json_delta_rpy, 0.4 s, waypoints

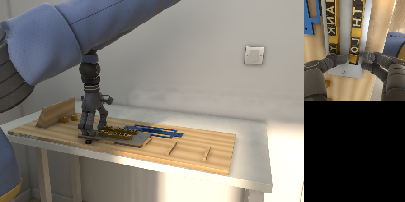R 592 -68 41, 9 1 -100, -99 -11 -9, 36, tips 0 -30 159, 15 29 160, -15 29 160. Base. Camera -232 -723 447, 87 42 -26, 44 -90 1

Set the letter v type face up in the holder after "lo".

{"arm": {"position": {"x": 0.0, "y": 0.0, "z": -0.3}, "rotation": {"roll": 0.0, "pitch": 0.1, "yaw": 0.0}, "grip": 0.15, "thumb": {"thumb_x": 0.0, "thumb_y": 6.3, "thumb_z": 0.0}, "index": {"index_x": 0.0, "index_y": -7.6, "index_z": 0.8}, "middle": {"middle_x": 0.0, "middle_y": -8.3, "middle_z": 0.0}}, "base": {"forward": 0.0, "left": -0.1, "turn_left": 0.0}}
